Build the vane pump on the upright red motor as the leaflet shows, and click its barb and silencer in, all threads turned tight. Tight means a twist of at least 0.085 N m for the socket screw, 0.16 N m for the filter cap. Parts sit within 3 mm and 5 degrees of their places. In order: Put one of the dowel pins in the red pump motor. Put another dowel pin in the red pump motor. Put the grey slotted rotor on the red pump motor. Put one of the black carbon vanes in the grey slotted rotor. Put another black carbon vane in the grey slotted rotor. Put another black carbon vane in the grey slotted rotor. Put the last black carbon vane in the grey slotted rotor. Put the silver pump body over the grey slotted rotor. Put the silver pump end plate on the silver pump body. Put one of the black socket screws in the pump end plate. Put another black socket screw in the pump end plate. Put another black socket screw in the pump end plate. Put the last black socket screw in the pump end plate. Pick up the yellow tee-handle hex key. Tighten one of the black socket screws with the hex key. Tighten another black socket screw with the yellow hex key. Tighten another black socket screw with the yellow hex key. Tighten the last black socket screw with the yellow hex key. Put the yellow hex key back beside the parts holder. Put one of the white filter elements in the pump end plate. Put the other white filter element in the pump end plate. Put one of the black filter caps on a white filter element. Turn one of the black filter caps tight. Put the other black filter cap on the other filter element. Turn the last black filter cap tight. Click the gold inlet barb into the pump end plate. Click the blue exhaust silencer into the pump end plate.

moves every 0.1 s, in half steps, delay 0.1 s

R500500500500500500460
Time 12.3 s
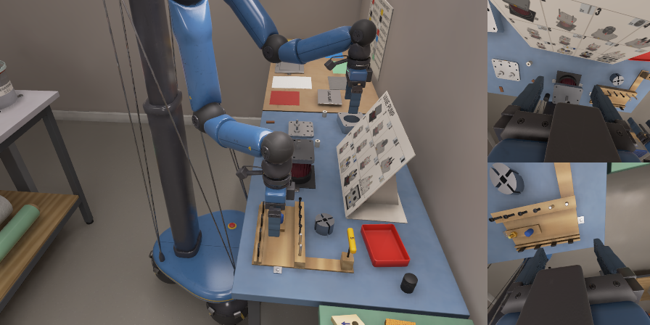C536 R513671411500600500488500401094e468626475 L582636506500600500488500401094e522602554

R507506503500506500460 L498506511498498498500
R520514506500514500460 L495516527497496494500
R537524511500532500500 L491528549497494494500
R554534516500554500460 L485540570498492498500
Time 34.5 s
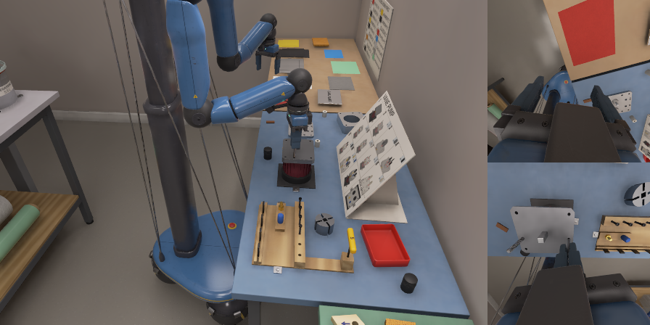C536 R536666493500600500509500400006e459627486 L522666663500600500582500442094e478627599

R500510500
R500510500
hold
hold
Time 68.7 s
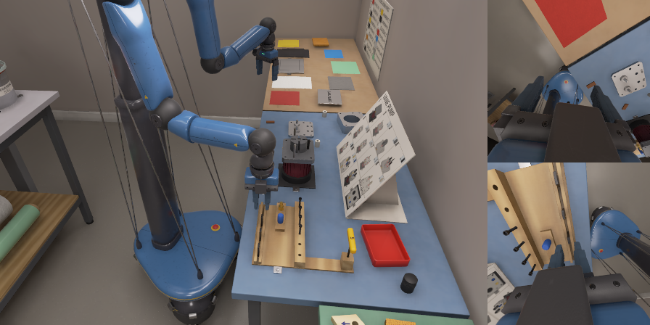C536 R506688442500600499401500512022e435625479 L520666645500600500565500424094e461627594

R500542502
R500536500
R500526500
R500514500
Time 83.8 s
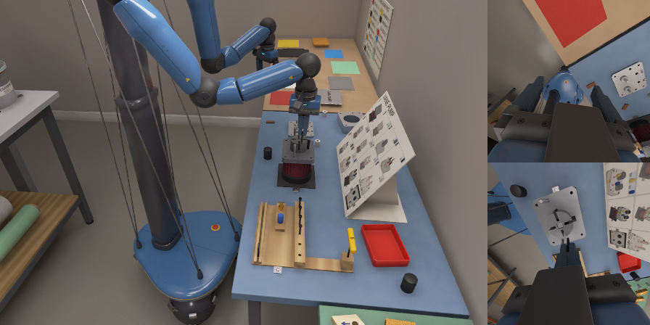C536 R542655498500600500598500482005e464614492 L520666645500600500565500424094e461627594

R493504507500486500500
R496504503
hold
hold
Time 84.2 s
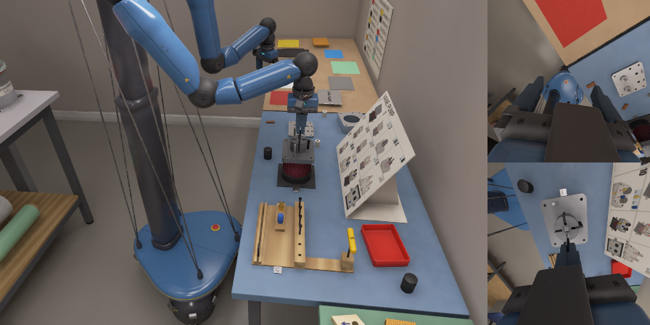C536 R541656500500600500600500491005e463614493 L520666645500600500565500424094e461627594

hold
R498504500
R498510500
R500512500
R500508500500500498500
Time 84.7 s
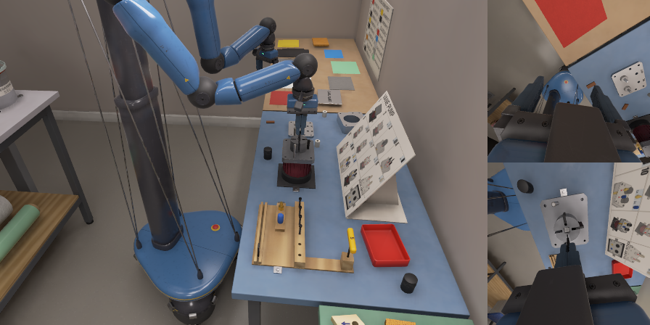C536 R540657500500600500600500491005e462615493 L520666645500600500565500424094e461627594

R500508500
R500508500
hold
hold
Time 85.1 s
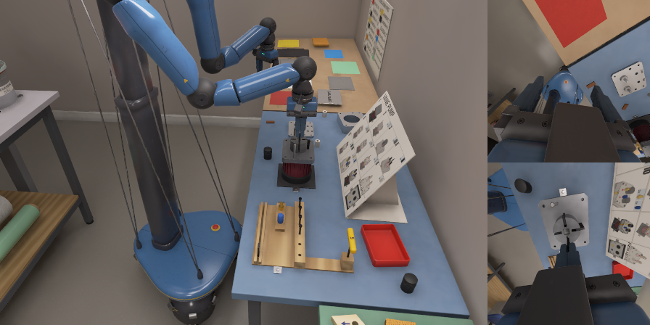C536 R541660500501600500600499491005e462615493 L520666645500600500565500424094e461627594

hold
R500512500500500500509
R500526500
R498532500
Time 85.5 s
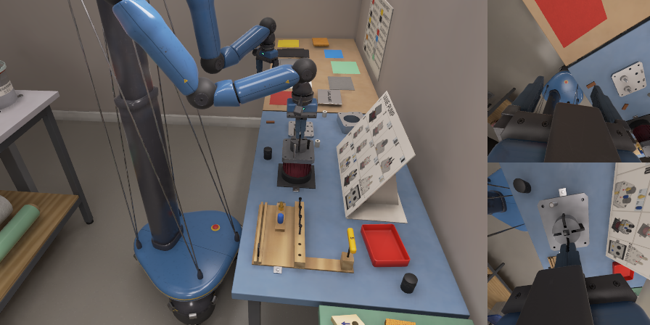C536 R541662500501600500600499491005e461615493 L520666645500600500565500424094e461627594

R500530500
R498520498502504500500
R498508498504506499500
hold
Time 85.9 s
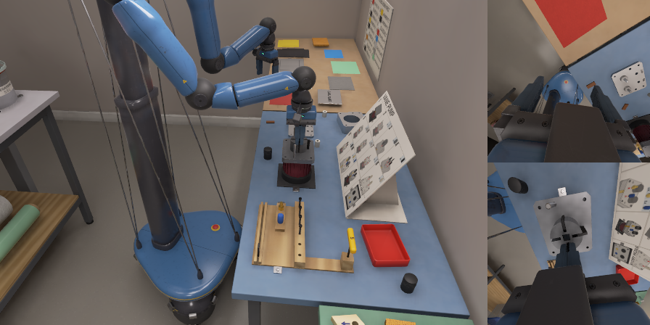C536 R541667500501600501599499489005e460616493 L520666645500600500565500424094e461627594

hold
hold
R498500500500500500510
hold
hold
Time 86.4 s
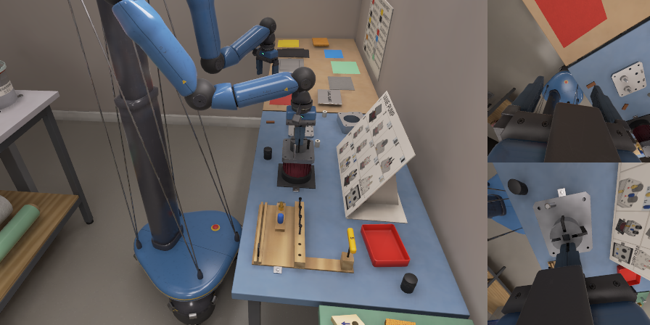C536 R540667500502600502599499489007e460616493 L520666645500600500565500424094e461627594

hold
hold
hold
hold
